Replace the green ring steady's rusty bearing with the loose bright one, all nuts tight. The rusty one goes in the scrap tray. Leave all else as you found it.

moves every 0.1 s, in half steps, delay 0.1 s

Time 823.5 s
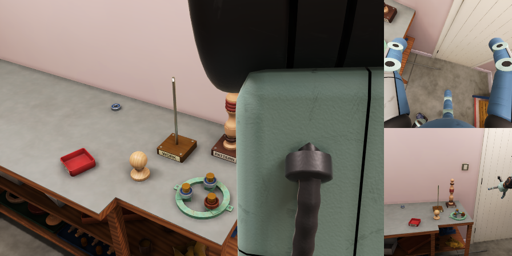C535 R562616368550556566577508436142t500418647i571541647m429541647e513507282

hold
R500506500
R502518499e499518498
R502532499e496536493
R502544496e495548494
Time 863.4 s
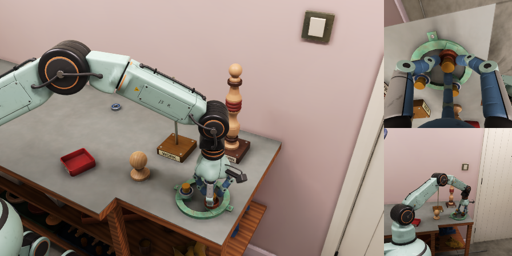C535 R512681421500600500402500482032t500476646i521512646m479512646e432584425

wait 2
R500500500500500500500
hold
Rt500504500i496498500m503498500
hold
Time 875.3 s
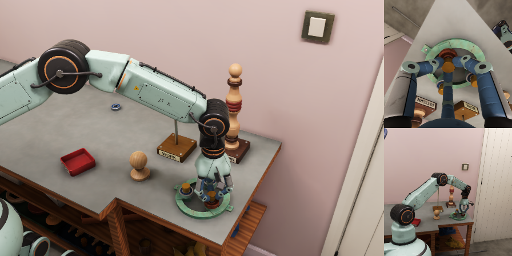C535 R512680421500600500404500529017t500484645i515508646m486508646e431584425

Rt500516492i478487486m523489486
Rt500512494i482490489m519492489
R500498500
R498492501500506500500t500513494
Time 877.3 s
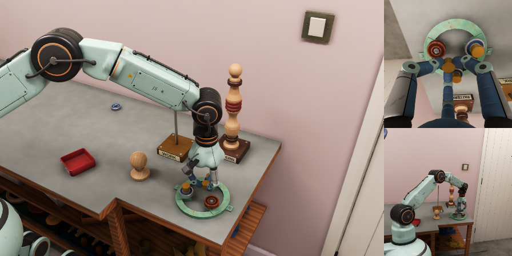C535 R508676427500600500460500592017t500484645i515509646m486508646e428578428

R495500510500536500500
R495500510500536500500
R495502510500536500500
R494504508500536500500
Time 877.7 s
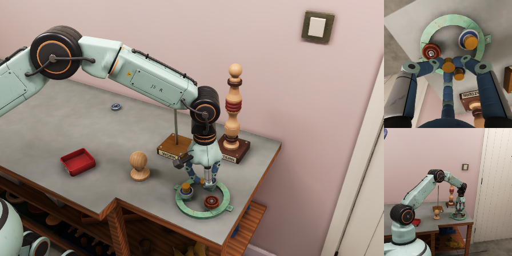C535 R507676430500600500490500600017t500484645i515509646m486508646e427578430

R495504507500536500500
R495506507500536500500
R497510505500536500500
R498514504500536500500
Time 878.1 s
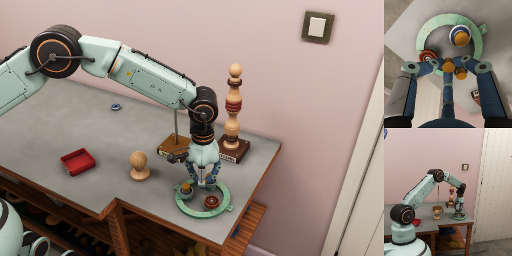C535 R506678431500600499518501598017t500484645i515509646m486508646e427577430

R500518503500534500500
R498532501500522500500
R498544501
R500540500500502500500
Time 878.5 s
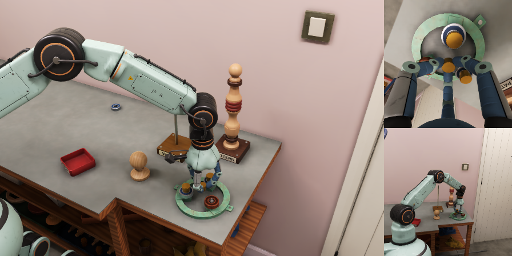C535 R505683432500600499534501594017t500484645i515509646m486508646e428579431

R500530500
hold
R500504500
Ri474486482m525487483
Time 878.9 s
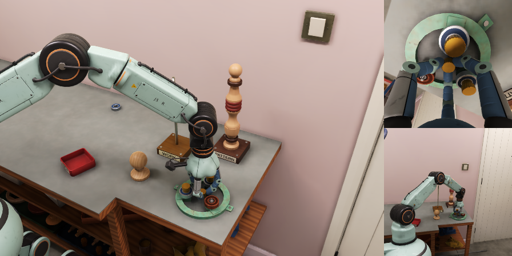C535 R505688432500600499535501594017t500484645i515509646m486508646e430583431

hold
R499500498
R499504498
R500506500
R500508500
R500508500
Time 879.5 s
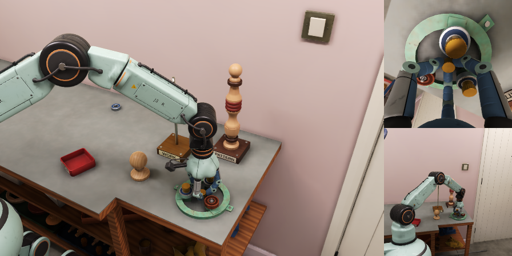C535 R505689432500600499535501594017t500484645i515509646m486508646e430583431

R500510500
R500510500
R500508500
R500500500
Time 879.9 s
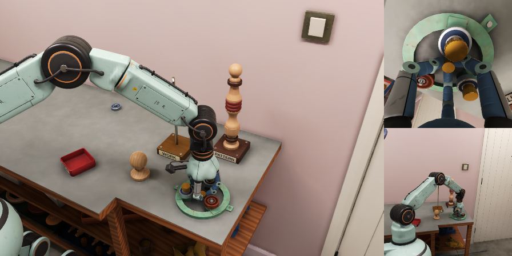C535 R505691432500600500534500594017t500484645i515509646m486508646e430584431

hold
hold
hold
hold
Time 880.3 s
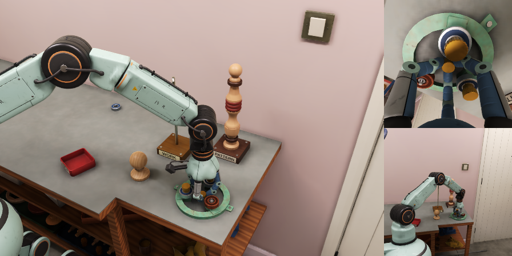C535 R505691432500600499534501594017t500484645i515509646m486508646e430584431

hold
Rt500512494i482491490m518491490
Rt500503499i495498498m504498498
R500500500t500499500i501501500m499501500
Rt500497500i503502500m497502500
R500500500t500493500i505503500m494504500
Rt500481500i515508500m484509500
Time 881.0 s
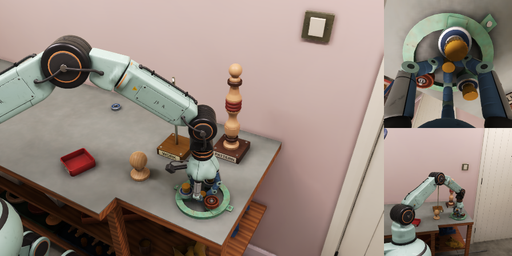C535 R505691432500600499534501594022t500482646i517510646m484509646e430584431

Rt500485500i513507500m487508500
Rt500491500i508505500m491505500
hold
Rm499500500
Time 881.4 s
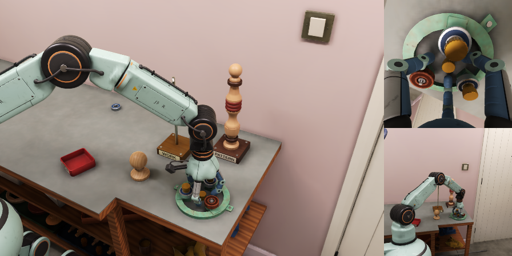C535 R505691432500600499534501594053t500465646i530517646m470517646e430584431

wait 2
R500494500
R500484500
R502470499
R502456496500502500500
